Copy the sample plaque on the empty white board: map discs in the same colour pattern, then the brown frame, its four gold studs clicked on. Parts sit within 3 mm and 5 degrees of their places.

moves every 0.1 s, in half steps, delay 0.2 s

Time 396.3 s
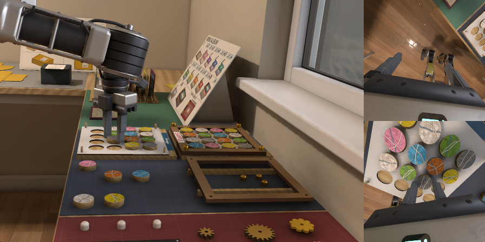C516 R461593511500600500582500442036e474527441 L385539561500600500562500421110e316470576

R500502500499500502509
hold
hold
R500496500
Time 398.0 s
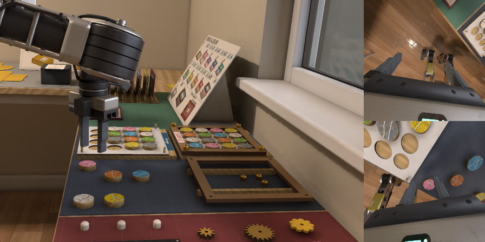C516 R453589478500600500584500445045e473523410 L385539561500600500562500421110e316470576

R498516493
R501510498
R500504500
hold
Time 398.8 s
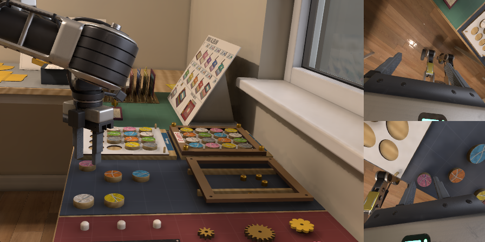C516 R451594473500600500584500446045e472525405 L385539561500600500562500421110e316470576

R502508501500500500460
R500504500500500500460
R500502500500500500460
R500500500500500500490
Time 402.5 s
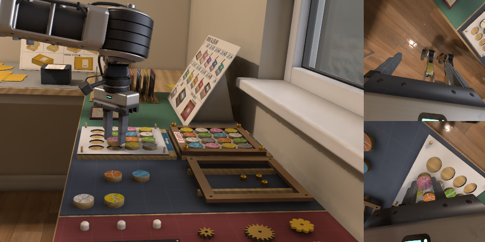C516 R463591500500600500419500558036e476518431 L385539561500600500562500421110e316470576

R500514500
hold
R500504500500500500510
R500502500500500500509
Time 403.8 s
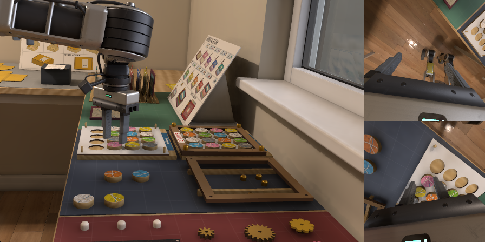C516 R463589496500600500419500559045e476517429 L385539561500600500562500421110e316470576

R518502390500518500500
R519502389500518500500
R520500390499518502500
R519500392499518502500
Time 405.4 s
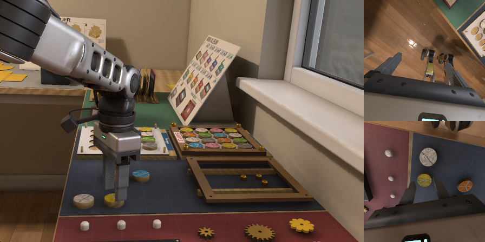C516 R473593432500600500446500584045e449511370 L385539561500600500562500421110e316470576

R500512500
R500522500502500501500
R500518500
R499508502500500500460
R500504500500500500460
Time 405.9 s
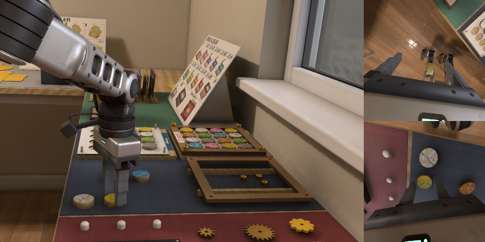C516 R473596432500600500447500585045e450511371 L385539561500600500562500421110e316470576

R500502500500500500463
hold
R500500500
R499482502500502500500
R497464508500506500500
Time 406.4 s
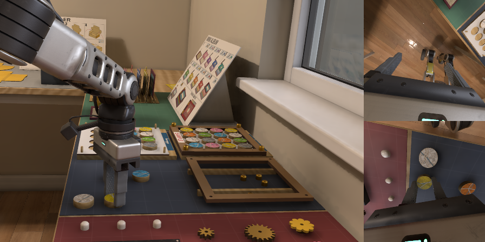C516 R473597432500600500447500585036e450511371 L385539561500600500562500421110e316470576

R490456533500526500500
R483460560500548500500
R475476589500568500500
R470492606500584500500e573512583
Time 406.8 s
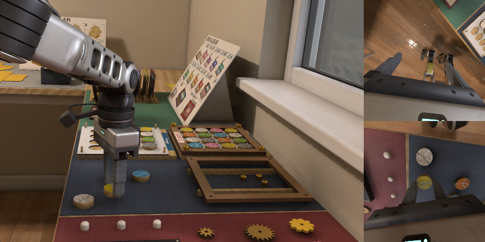C516 R472591435500600500454500589036e450511371 L385539561500600500562500421110e316470576

R466500615500592500500e577506603
R466500617500596500500e568510612
R465500619502598501500e556516618
R464500618502598501500
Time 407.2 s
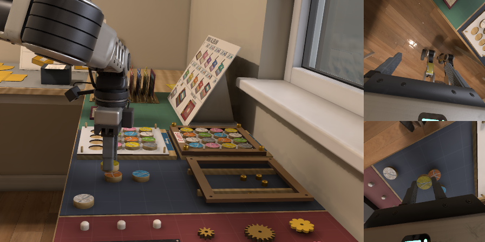C516 R467588453500600500501500600036e464513387 L385539561500600500562500421110e316469576

R465498619501596498500
R464500618501596498500
R465500619501598498500
R465500619502598501500
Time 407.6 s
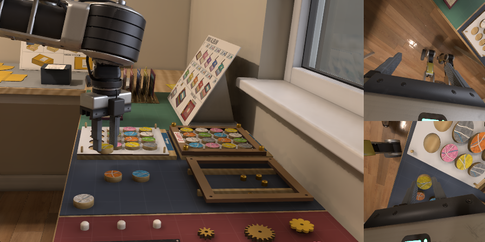C516 R460588482500600499572500569036e475517413 L385539561500600500562500421110e316470576

R465500619502596501500
R465500619501596498500e475512616
R467500610501590498500
R471500598501580498500
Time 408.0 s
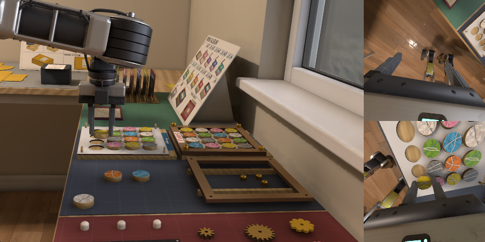C516 R453588508499600500600501506036e475522440 L385539561500600500562500421110e316470576

R479504572503560500500
R487506548503540500500
R496510525500522500500
R500514510
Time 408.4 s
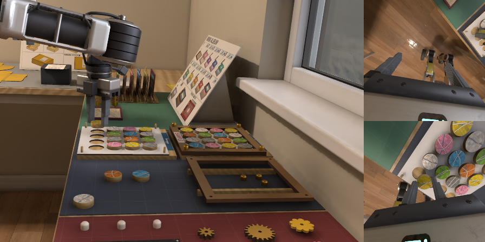C516 R446588528500600500587500451036e468524460 L385539561500600500562500421110e316469576

hold
hold
hold
R500500500
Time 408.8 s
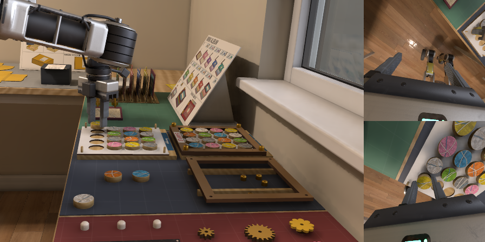C516 R446590532500600500582500442036e466526463 L385539561500600500562500421110e316469576

hold
R500508500
R500516500500498500500
R500518500
R500512500501498498500
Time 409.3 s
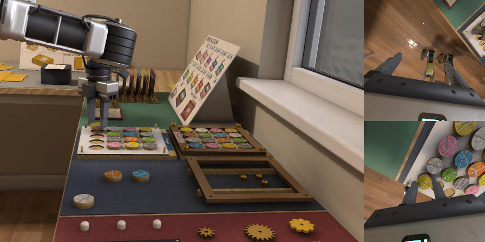C516 R446591531500600500582500443036e466526463 L385539561500600500562500421110e316469576

R498508499
R498504499500500500510
R500502500499500502509
R500498500
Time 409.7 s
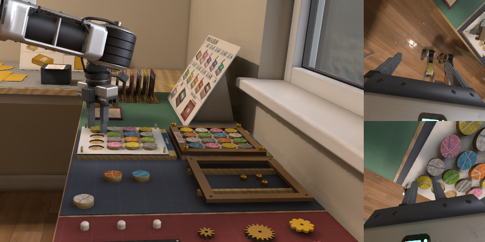C516 R446594531501600500583500444041e466527463 L385539561500600500562500421110e316469576

R501482498
R503466492500498500500
R510472470501494498500
R519488444500488500500
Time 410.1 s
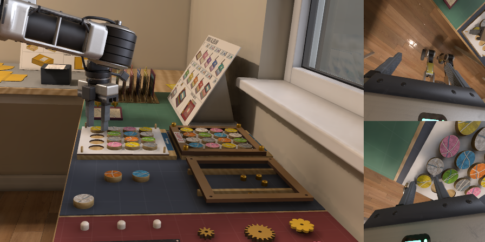C516 R446591531500600500583500444045e466527463 L385539561500600500562500421110e316469576

R528500416500480500500
R536502397500474500500
R537502388500474500500
R537500385499474502500
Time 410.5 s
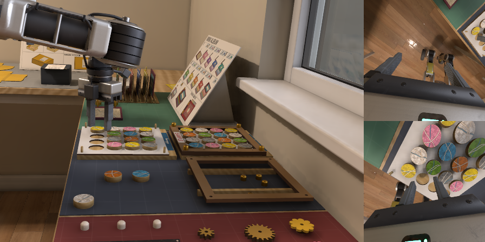C516 R450589517501600500588500453045e471524452 L385539561500600500562500421110e316469576

R537500385499472502500
R540502385499472502500
R540502385498472499500
R538502386498474499500
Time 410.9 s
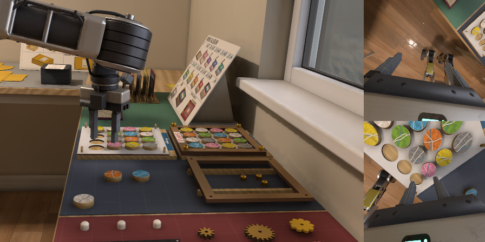C516 R458589493500600501596500472045e476522427 L385539561500600500562500421110e316469576

R534502395499476502500
R531504406499478502500
R523512430500482500500
R515522454498488499500
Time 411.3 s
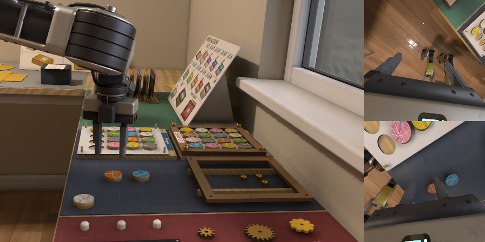C516 R465589469500600501600500490045e471519401 L385539561500600500562500421110e316469576

R510522477
R504516491
R501508498500500500500
R500504500
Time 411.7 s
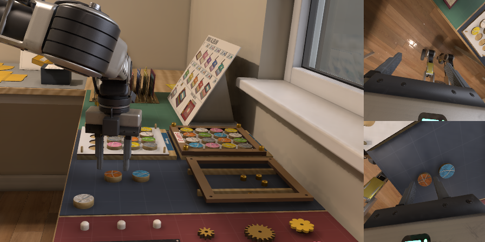C516 R468593461500600500600500498045e467518391 L385539561500600500562500421110e316469576

hold
hold
R500510500
R500520500e504500508
R500518500
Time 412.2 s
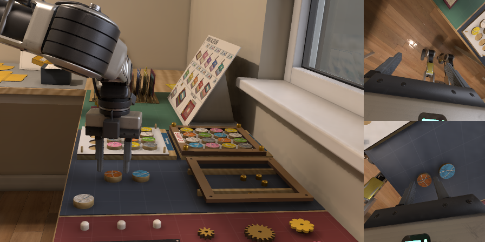C516 R468594461500600500600500498045e467518391 L385539561500600500562500421110e316469576

R500508503500500500460
R500504500500500500460
R498502499500500500463
hold
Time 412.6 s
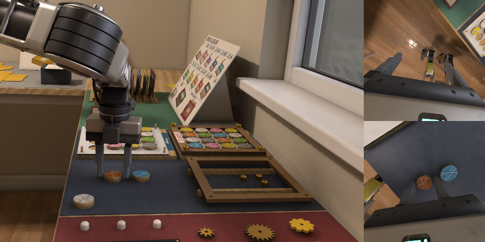C516 R468597461500600500600500498037e467518393 L385539561500600500562500421110e316470576

R500498500
R499482502
R498464509500496500500
R489456532500484500500
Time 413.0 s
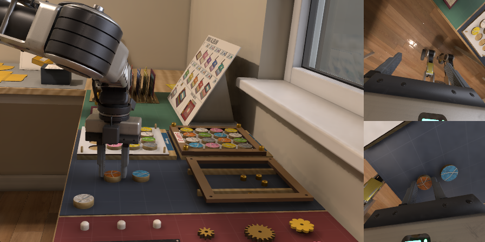C516 R468597461500600500600500498036e467518392 L385539561500600500562500421110e316470576

R480458560500472500500
R468476589500460500500
R462492607500450500500
R458500616500444500500e528508629
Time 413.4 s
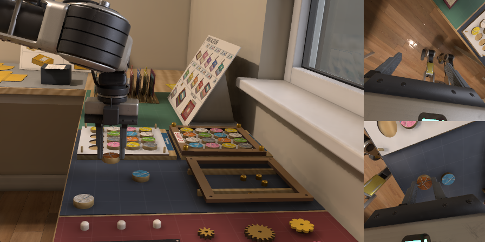C516 R465588470500600500599500513036e470517397 L385539561500600500562500421110e316470576

R458498619500444500500
R458498619502446501500
R459500614502446501500
R460500605503450500500
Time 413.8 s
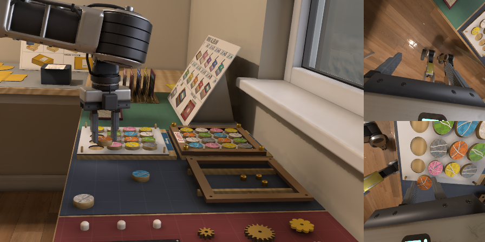C516 R458588491500600499589500546036e476519423 L385539561500600500562500421110e316469576

R466500595501456498500
R475504569501468498500
R483508545502478501500
R493512522502490501500
